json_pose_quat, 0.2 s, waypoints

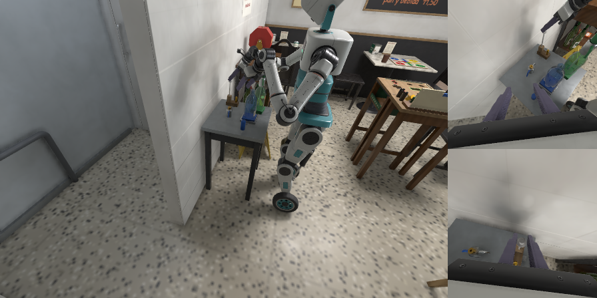R 609 -179 921, 60 6 -80, 11 -99 0, 27. L 428 196 1027, 45 -37 -81, -64 -77 0, 60. Base. Camera 214 1318 1496, 21 -74 -64, -95 -30 4
{"right": {"position": [0.609, -0.179, 0.921], "rotation": [0.016, -0.947, -0.053, -0.317], "gripper": 0.027}, "left": {"position": [0.428, 0.196, 1.027], "rotation": [0.104, 0.895, -0.323, 0.289], "gripper": 0.060}, "base": [0.000, 0.000, 0.000]}

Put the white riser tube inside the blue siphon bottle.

{"right": {"rotation": [0.016, -0.947, -0.053, -0.318], "gripper": 0.024}}
